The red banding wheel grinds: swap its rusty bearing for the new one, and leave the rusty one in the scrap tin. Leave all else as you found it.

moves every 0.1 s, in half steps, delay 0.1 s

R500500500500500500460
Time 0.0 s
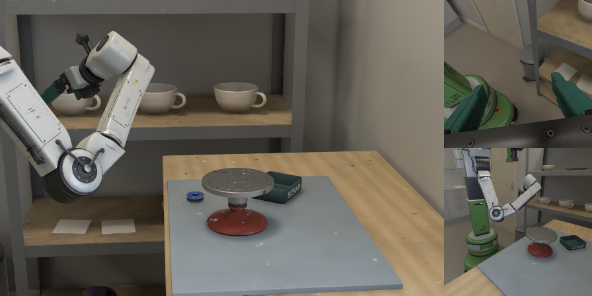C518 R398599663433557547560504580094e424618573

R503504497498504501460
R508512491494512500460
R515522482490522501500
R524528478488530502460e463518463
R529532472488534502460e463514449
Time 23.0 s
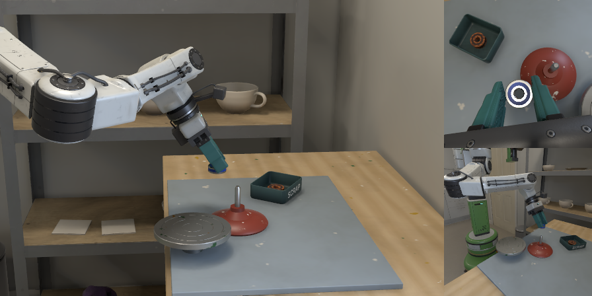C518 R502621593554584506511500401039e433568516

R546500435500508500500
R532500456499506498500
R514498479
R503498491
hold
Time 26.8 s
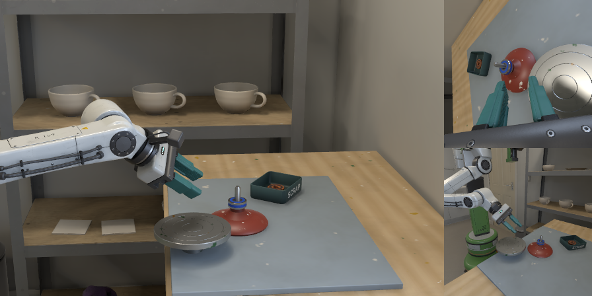C518 R486619561568562540495558419032e373586499

R451498453537510492500
R453498452537510492500
R454500454536510493500
R458506459536508493500
R463512463537508492500
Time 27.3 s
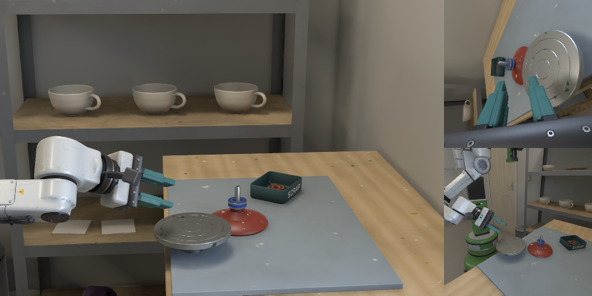C518 R472619548576540551493583445032e343601515

R469522470537508492500
R476532476537510492500
R482542483537510492500
R488550489536510493500
R491554492534508493500e512548576
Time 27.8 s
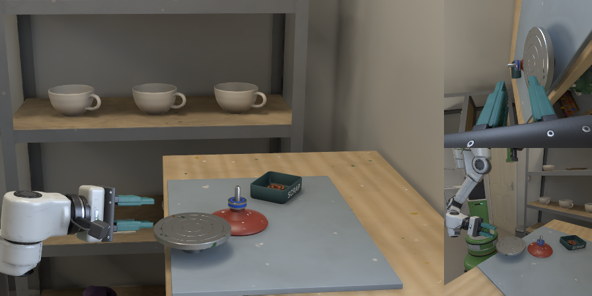C518 R465627541583516554496597477032e338616537

R494554495532508494500
R497542497526506496500
R497528499518504496500
R500514500
R500504500
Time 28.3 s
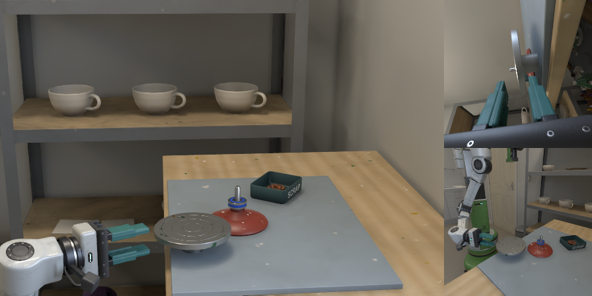C518 R464638540586500551501600500032e341623548

hold
hold
hold
R518500511501500502500
R539500523
R555500533
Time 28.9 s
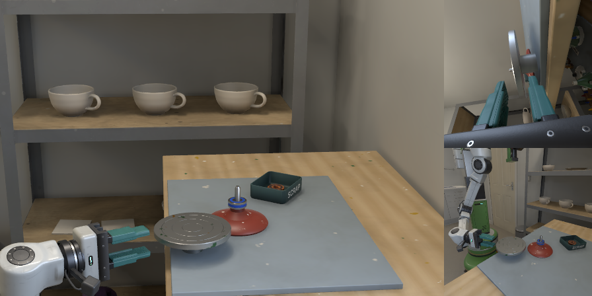C518 R466638541586500551500600500032e343624547

R557500534
R548502531
R534500521
R518498509
hold
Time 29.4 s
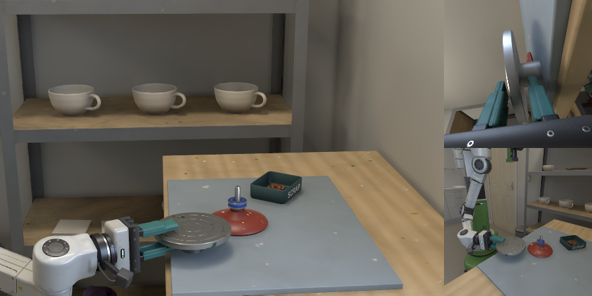C518 R478638548586500551500600500032e351626548

hold
R498500501500500500468
Re501506508
R500500500
hold
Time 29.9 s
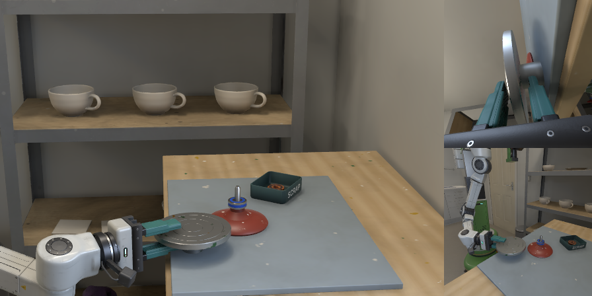C518 R478638548586500551500600500032e351627549

hold
hold
hold
hold
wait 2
R500476500
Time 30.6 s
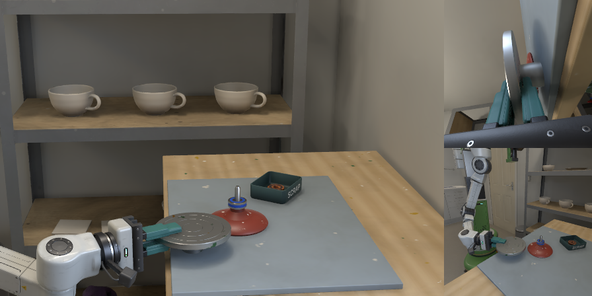C518 R478638548586500551500600500017e351627549

R501450502500498500500
R502416508501494497500
R510402518501492497500
R527406540501490496500
R545426561503490495500e545496475
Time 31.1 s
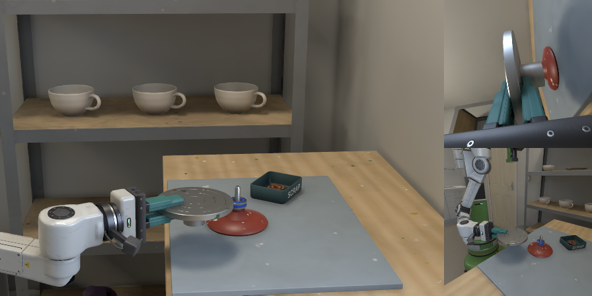C518 R480622551584502554498600499017e350623540

R558456578503490497500e563506493
R565478584501490497500
R565492584501490497500
R558496578503492497500
R544498559503494497500
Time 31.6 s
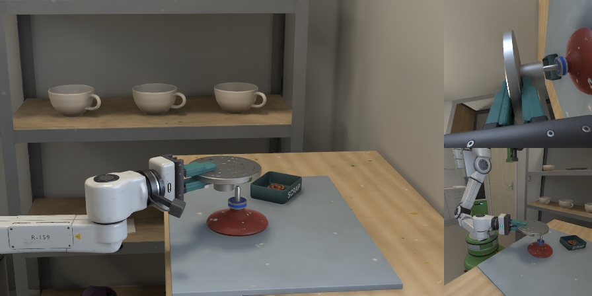C518 R497614573578501563499600499017e369623535

R530498541
R516498518
R504498507502500499500
hold
R500498500501500497500
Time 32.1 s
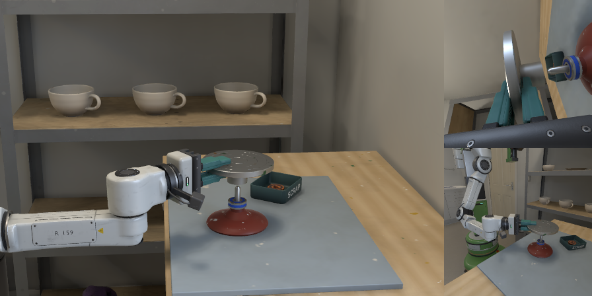C518 R501614579577501564499600500017e374623535

hold
hold
R497506499503500497500
R497516497
R499522498
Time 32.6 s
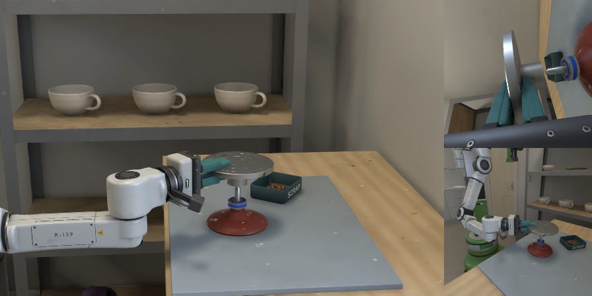C518 R501616578577500564500600500017e373624538

R500522500
R500526500
R498530501
R498524501
R498514501
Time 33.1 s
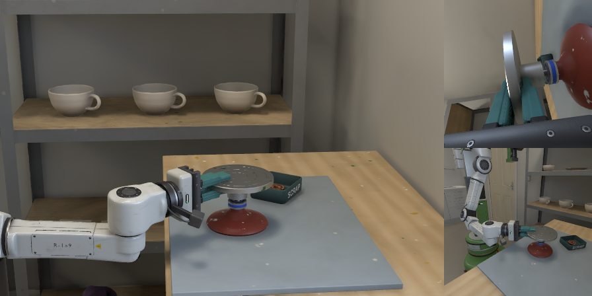C518 R501624578577500563500600500017e373626543

R498504501
R500500500
hold
hold
R500502500498500501516
hold
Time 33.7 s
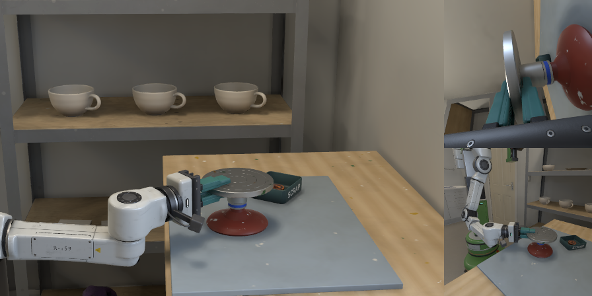C518 R501625578577499564500600500017e373627543

hold
hold
hold
hold
R497498497
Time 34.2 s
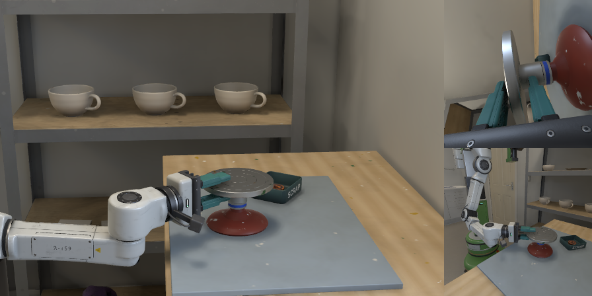C518 R501625578577500564500600500033e373627543

R481498485
R463498470500500500528
R443494453e445496492
R429486443e435490487
R432462444e439482473
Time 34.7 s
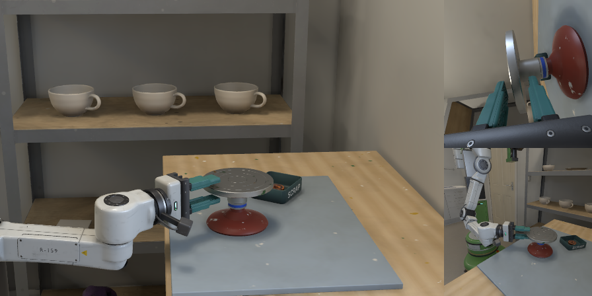C518 R492624571577500563500600500033e363625541

R446442454e451474463
R461444470e466476467
R475458481e478484478
R488478489e491492490
R496492495e499498496
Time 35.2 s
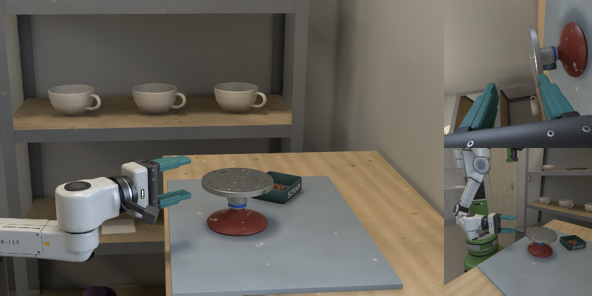C518 R481613562577500564500600500061e354621535

hold
hold
hold
hold
hold
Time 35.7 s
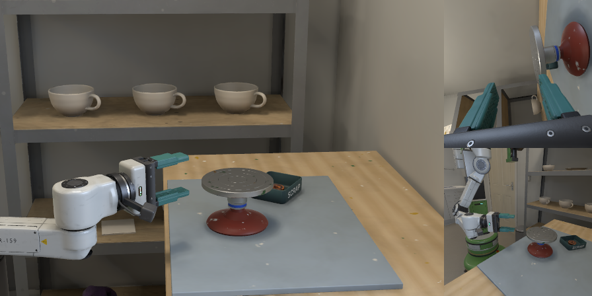C518 R481612561577500564500600500061e354621535

hold
hold
hold
hold
hold
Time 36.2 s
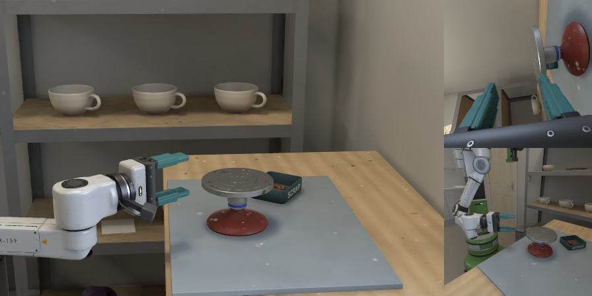C518 R481612561577500564500600500061e354621535

done
